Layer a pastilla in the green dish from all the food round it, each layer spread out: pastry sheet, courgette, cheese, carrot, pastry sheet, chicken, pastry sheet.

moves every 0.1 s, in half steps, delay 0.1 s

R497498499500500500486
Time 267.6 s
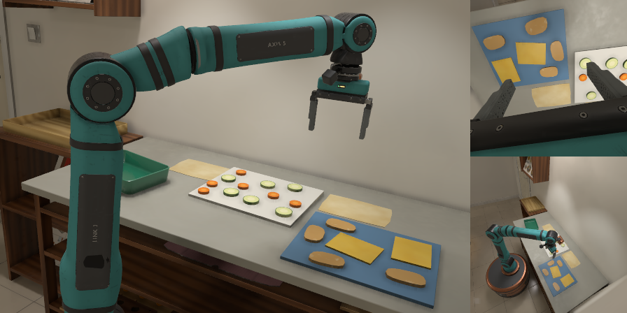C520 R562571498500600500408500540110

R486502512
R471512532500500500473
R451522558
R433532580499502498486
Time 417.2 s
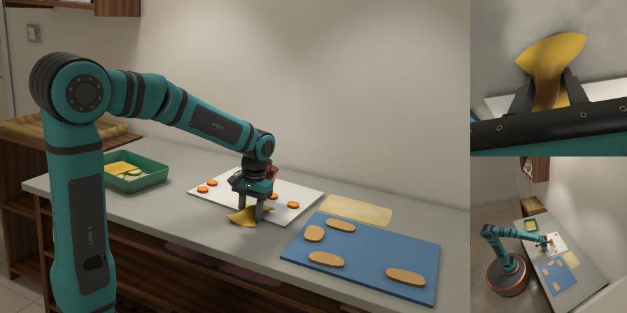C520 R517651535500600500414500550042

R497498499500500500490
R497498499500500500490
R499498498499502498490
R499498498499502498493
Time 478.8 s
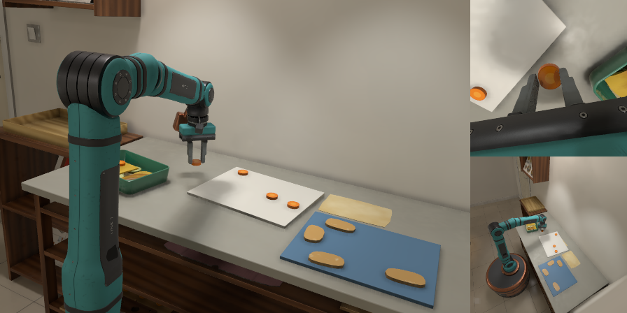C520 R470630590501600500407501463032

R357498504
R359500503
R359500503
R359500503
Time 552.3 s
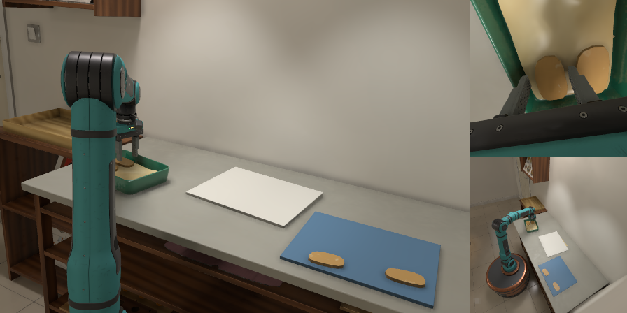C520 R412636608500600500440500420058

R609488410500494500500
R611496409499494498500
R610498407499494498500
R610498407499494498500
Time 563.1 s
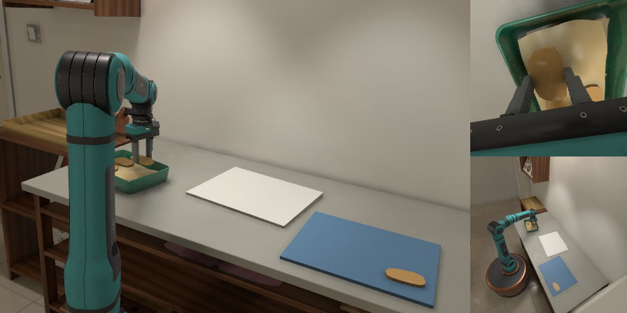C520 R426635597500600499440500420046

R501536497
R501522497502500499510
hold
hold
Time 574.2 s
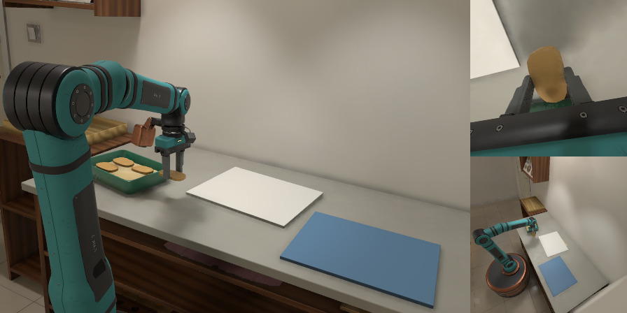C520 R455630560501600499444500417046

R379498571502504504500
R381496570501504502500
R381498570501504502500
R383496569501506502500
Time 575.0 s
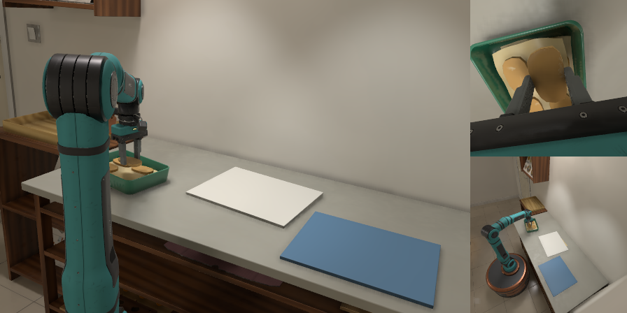C520 R417630583501600500440501420046

hold
hold
hold
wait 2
R503498496
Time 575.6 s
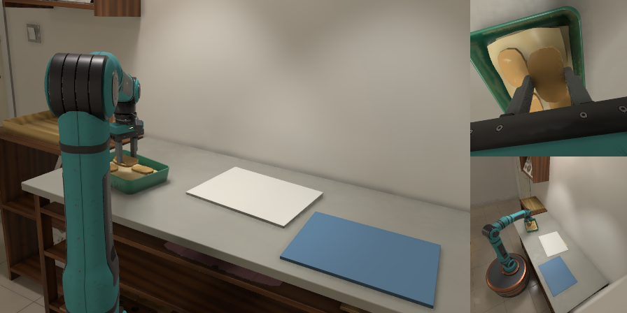C520 R416630584500600500439500421046

hold
R503498496
hold
hold
R500524496
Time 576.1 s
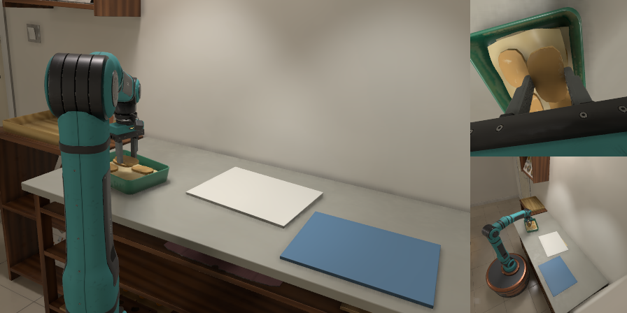C520 R416630584500600500439500421046

R498548492
R498558492
R500550496
R501534497
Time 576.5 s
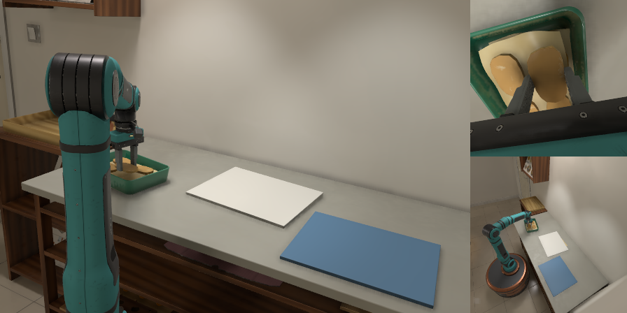C520 R416637583500600500439500421046

R501522497500500500509
hold
hold
hold
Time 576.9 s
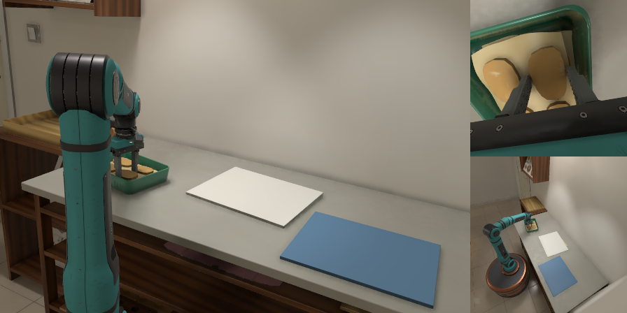C520 R416641583500600500439500421055

hold
hold
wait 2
R516476501
R535458503500502500495
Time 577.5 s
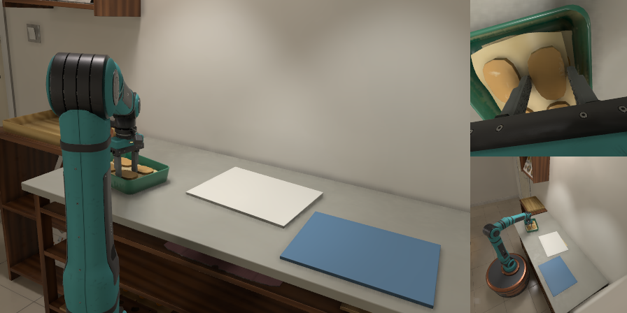C520 R416641583500600500439500421055

R572452507503512501500
R604462511504522498495
R628476515504532498500
R637488515504536498495
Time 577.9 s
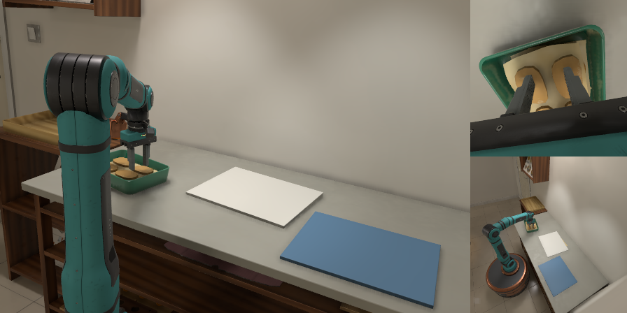C520 R428635585500600501433501426045

R639494516504536498500
R639498516504536498495
R639498516504536498500
R639498516504536498495
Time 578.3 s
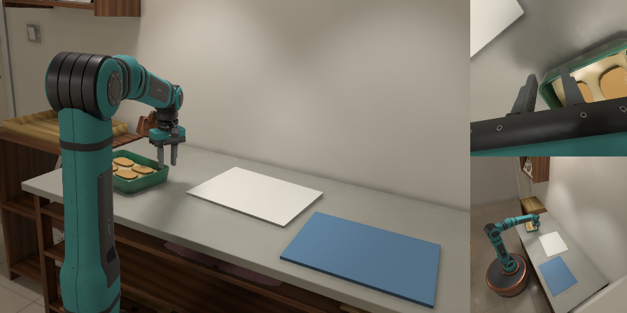C520 R454634588501600503417502444035

R641498515505536497500
R640498518505536497494
R639498516505536497500
R639498516504536498500
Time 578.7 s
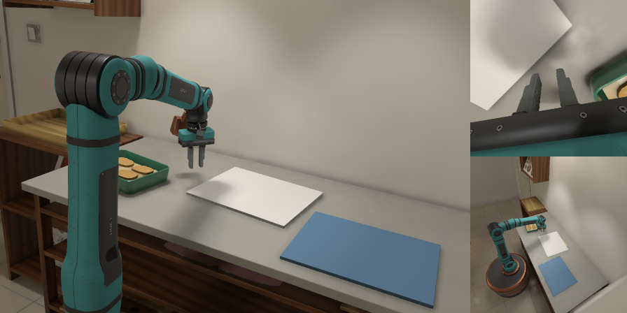C520 R475634590501600505408503460024

R639498516504536498500
R640498518504536498500
R640498518504536500500
R640498518504536500500
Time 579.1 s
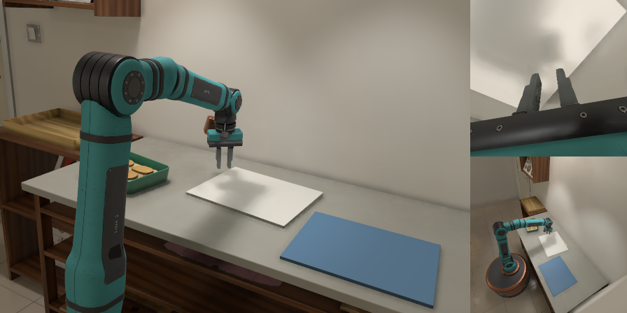C520 R502634594502600507402504483024

R639498516504536500500
R639498516505536497500
R639498516506536499500
R639498516504536500500
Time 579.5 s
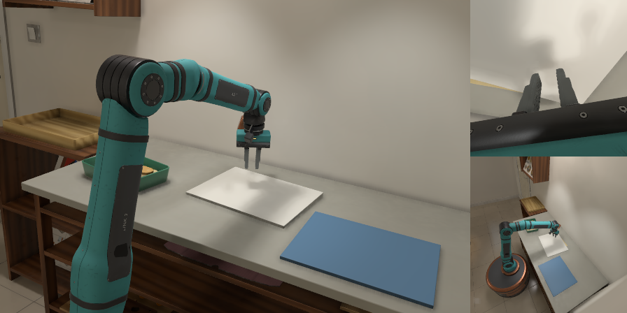C520 R523633596503600509400503501024

R639498516504536500500
R639498516504536500500
R638496517504536500500
R636496518504536500500
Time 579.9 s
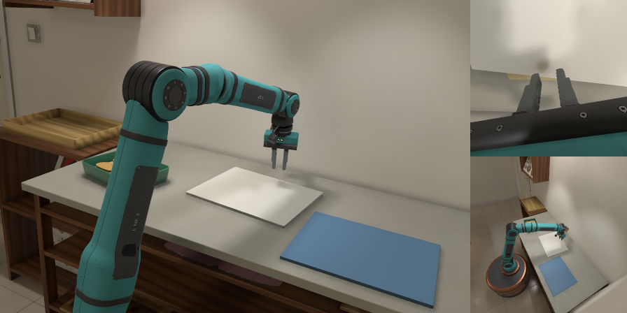C520 R546633599504599510403502523024

R620498517505536502500
R598498514505534502500
R562498507504524500500
hold
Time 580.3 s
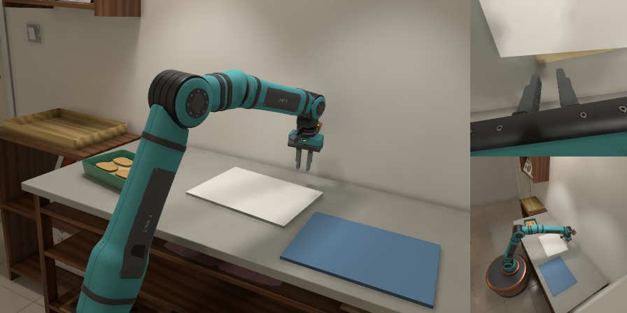C520 R568634601505599512410499544024

hold
hold
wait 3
R496496500
R494496501
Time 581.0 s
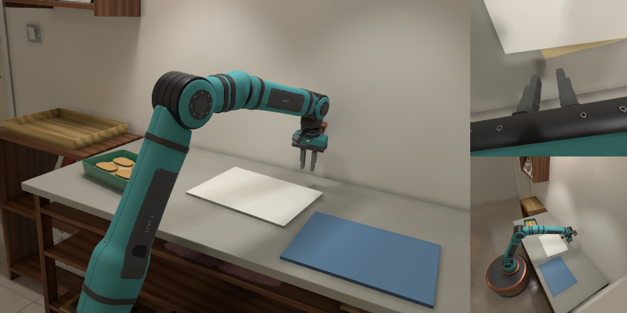C520 R569634601506599513411499545024

hold
hold
hold
R499526498
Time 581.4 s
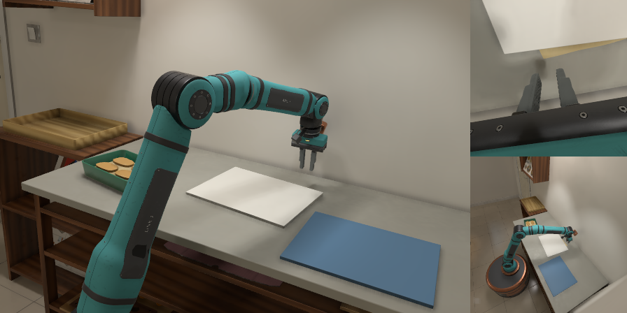C520 R568633602506599513411500545024

R502554499
R502576499
R502574499
R499558498499500498500
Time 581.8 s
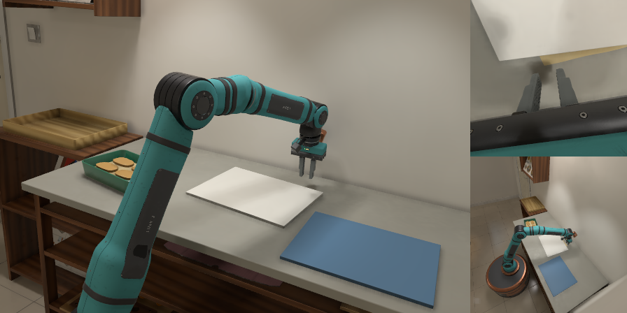C520 R569643602506599513411499545024

R498540496
R495522494
R492508488
R488502479496500502500
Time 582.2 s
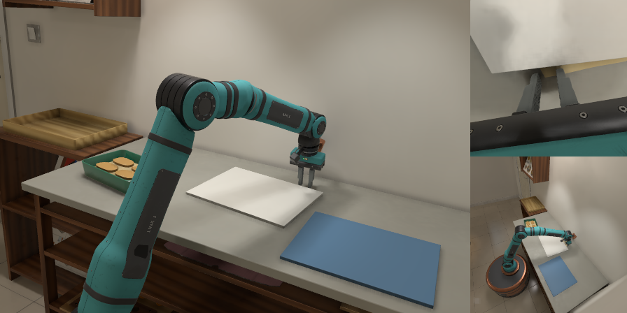C520 R569650601506599512411500545024

R483498470493500504500
R483498466491500504500
R480496465489500505500
R480498463489500505500
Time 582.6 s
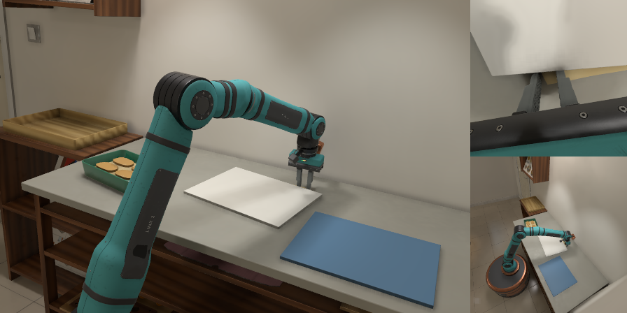C520 R566650597505600509411500545024

R480498465489500505500
R482498469489500505500
R486498476489500505500
R493498490
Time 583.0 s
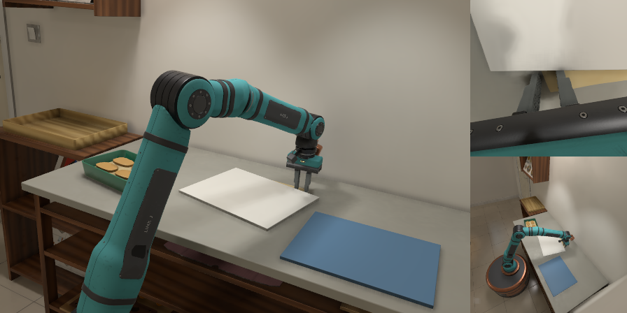C520 R563650591501600502411500545024

R498496501
hold
hold
R498498501
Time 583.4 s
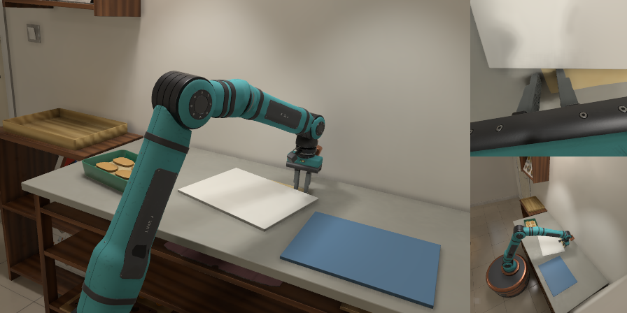C520 R563650591500600500411500545024

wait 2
R496496493
R492496484
R486496476
R482498469
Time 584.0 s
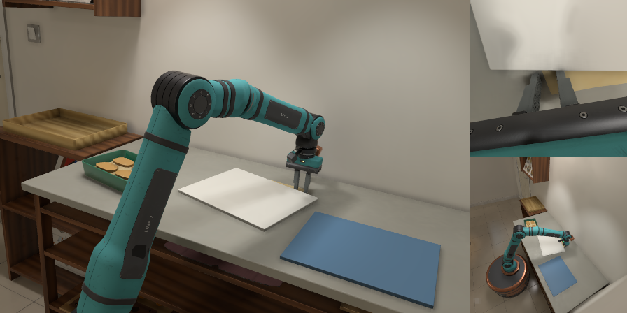C520 R563650589500600500411500545024

R480498463
R479498461
R481496467
R485498474
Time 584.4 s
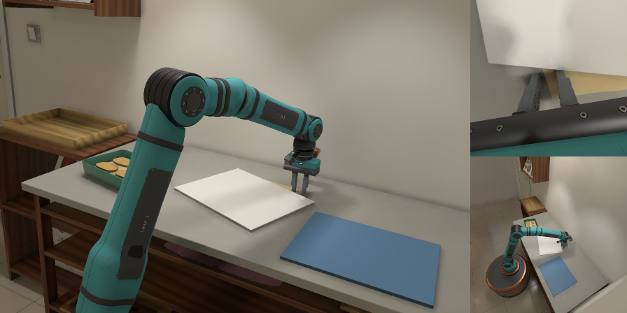C520 R560650584500600500411500545024

R492498488
R497498499
hold
hold
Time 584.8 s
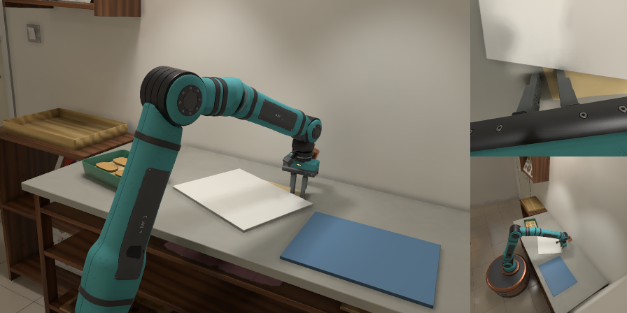C520 R559651582500600500411500545024

R498496501
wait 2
R496496502502500504500
R496496504503500505500
R496500504
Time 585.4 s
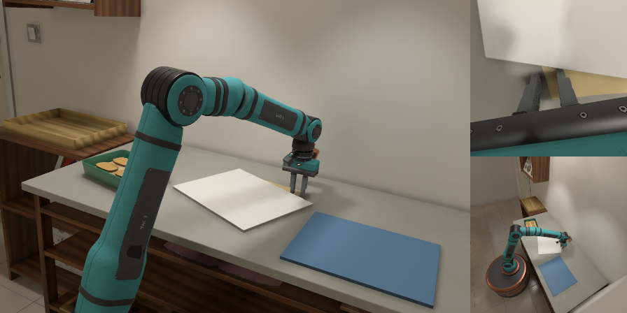C520 R559651583500600500411500545024

R496504502
R497504499
hold
hold
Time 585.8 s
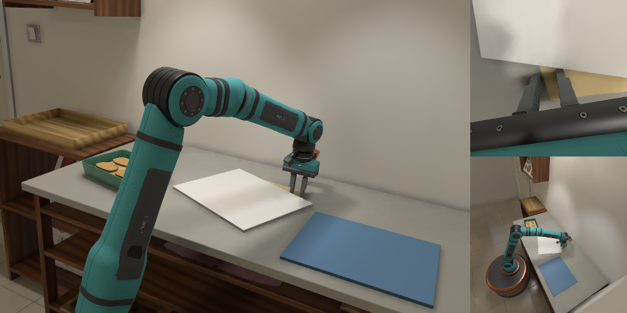C520 R559651583498600501411497545024

hold
R499502498
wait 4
R497502499502500499492
R494502501
R492502502502500499492
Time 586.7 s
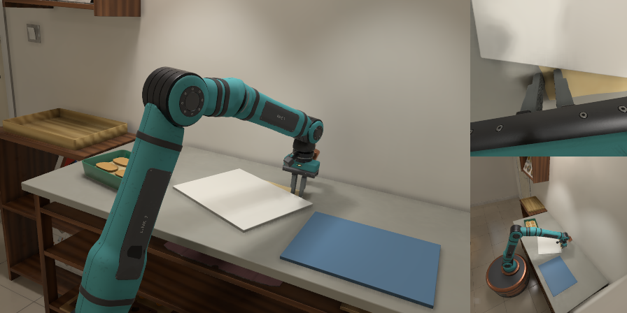C520 R559651583497600502411497545017

R488502504
R488502504501500502495
R487502506
R491502504502500504500
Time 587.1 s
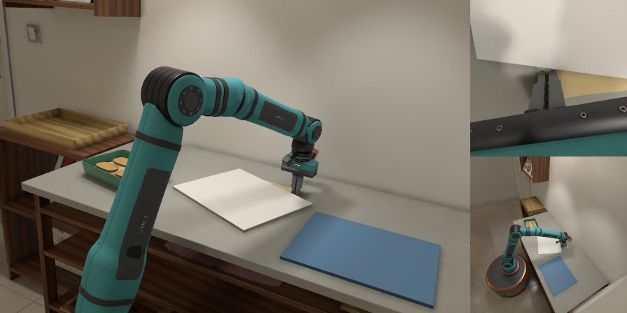C520 R557651584497600503411496545003

hold
hold
R496502500500500500490
hold
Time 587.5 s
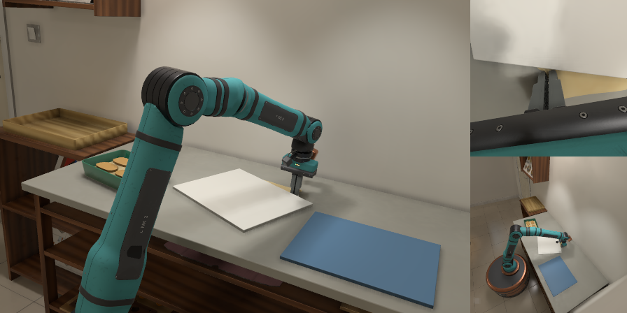C520 R557651584496600503411495545003

hold
R502492504
R506482508499500498500
R513468513
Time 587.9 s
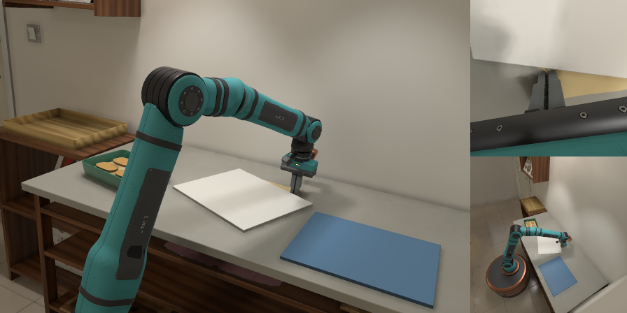C520 R557651585496600503411495545003

R515458517498500496500
R518456518498500496500
R520454522
R521454521498500496500
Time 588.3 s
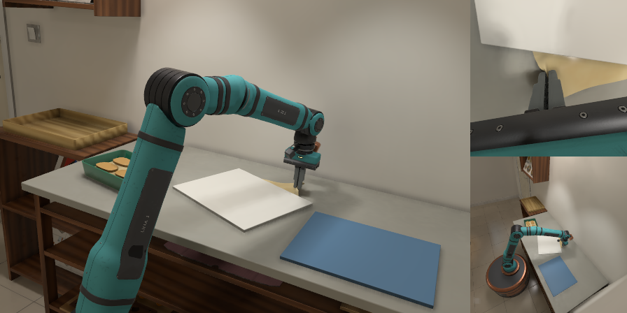C520 R560645588498600502411497545003

R521454521
R521456521498500496500
R518458518498500496500
R512468512
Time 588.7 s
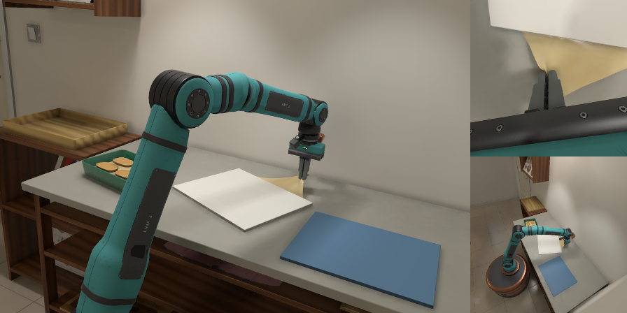C520 R564637592499600501411499545003

R505482506
hold
hold
hold
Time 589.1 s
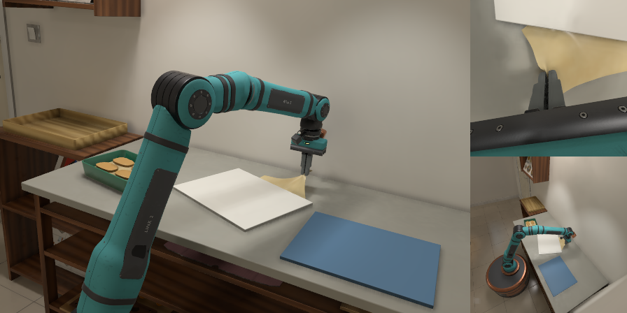C520 R565635593500600500411500545003

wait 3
R496476500
R494456501
R492430502
R492416502
R490408503
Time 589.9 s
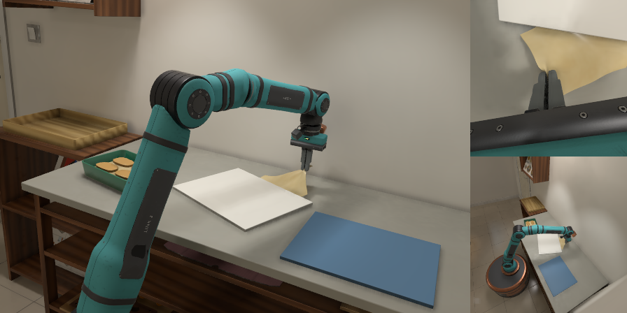C520 R565630593500600500411500545003

R490404503
R490404503
R489402501
R487394502
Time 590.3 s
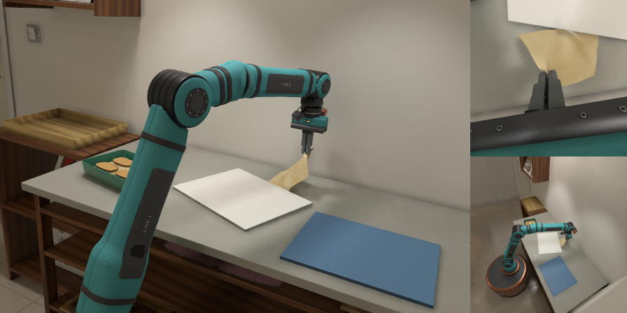C520 R564615594500600501411500545003

R486384503
R478372504500498500500
R465370506
R436386510
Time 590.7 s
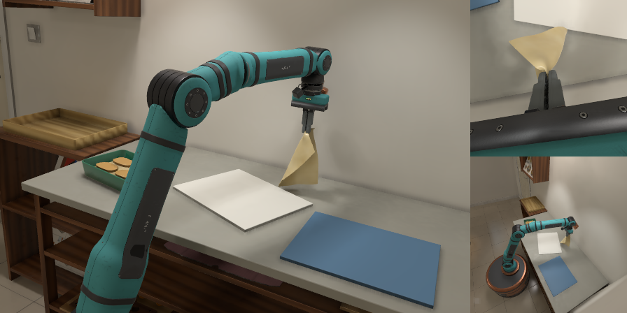C520 R561593594500600501411500545003

R405414511500498500500
R378448511
R363474512500498500500
R360490514500498500500
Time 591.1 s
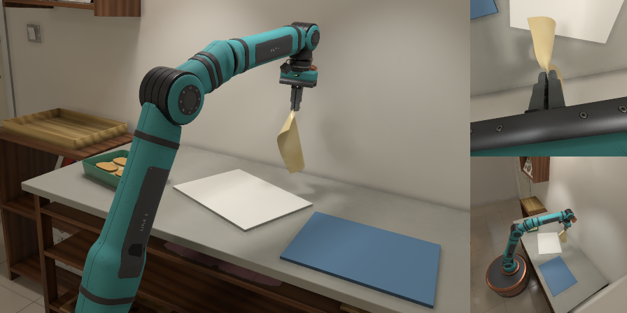C520 R548580596500600501410500544003

R358496515500498500500
R357498513500498500500
R355498514
R355498514501498502500
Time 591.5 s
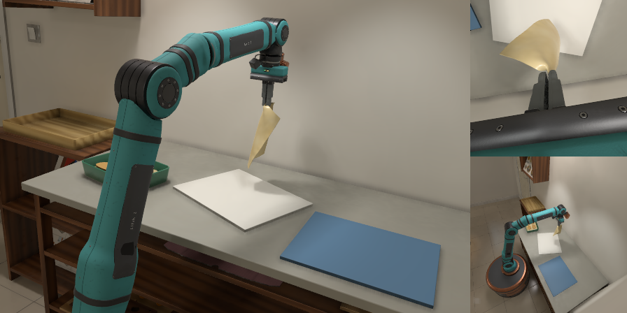C520 R522579599501600500410501543003

R357498513501496502500
R357498513
R357498513
R357498513500498500500
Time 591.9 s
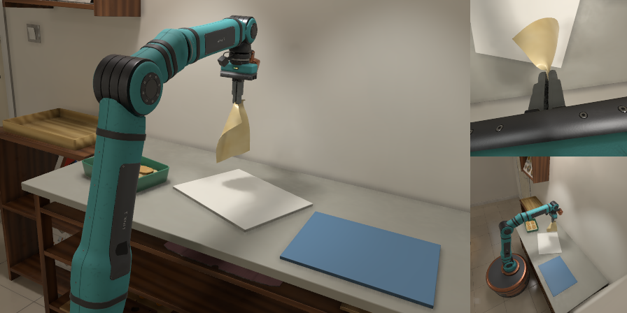C520 R500579602501600500409501541003

R357498513
R357498513501498502500
R357498513501498502500
R359498512
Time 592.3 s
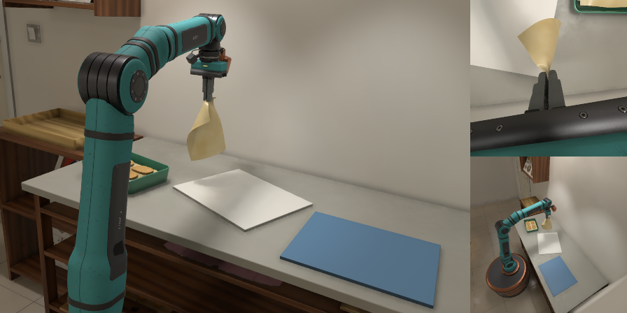C520 R476580605501600500408501540003

R360498514501498502500
R358496515501496502500
R357496513
R357498513
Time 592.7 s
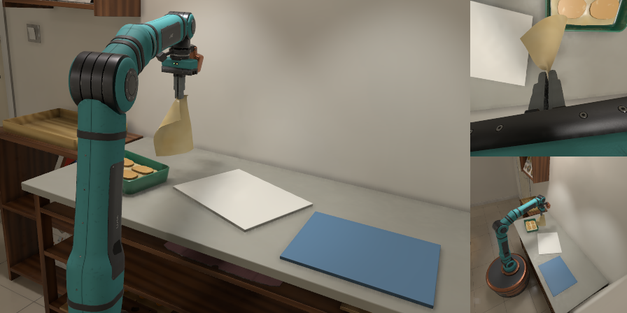C520 R449580608501600500408501539003

R359498512
R359498512499498503500
R359498512
R360498514500496500500
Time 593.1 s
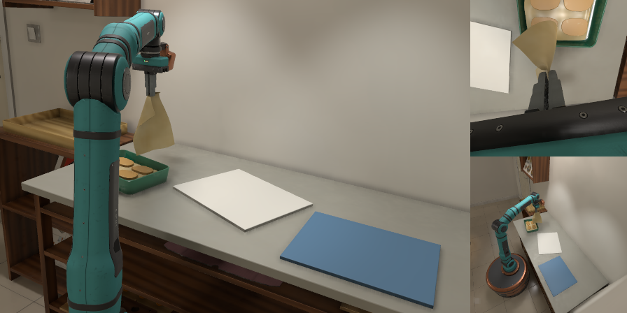C520 R428580610501600500408501538003

R358498515
R358498515
R359498512499498503500
R360498514
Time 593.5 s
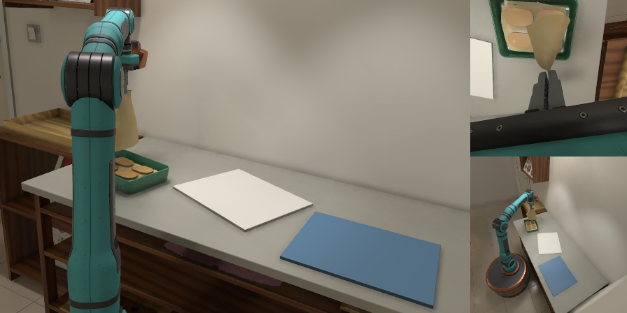C520 R403580613502600500407501536003

R361504517499498503500
R373514523501498502500
R387526529
R413528527501498502500
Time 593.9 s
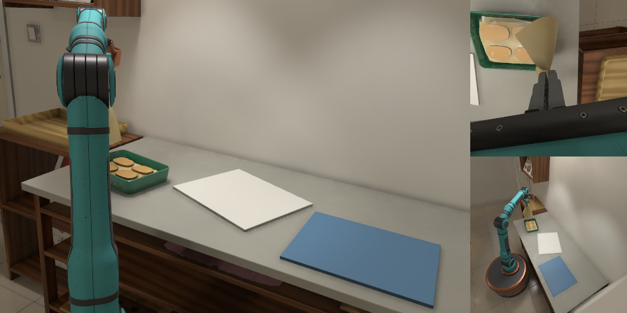C520 R377581617501600500406501535003

R436526525
R464514513500498500500
hold
hold
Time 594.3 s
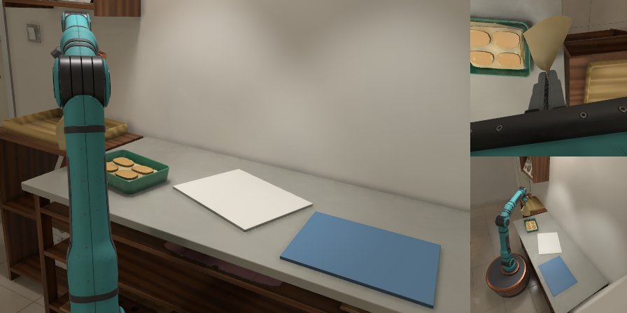C520 R367586621501600500406501535003

hold
hold
R502498499
hold
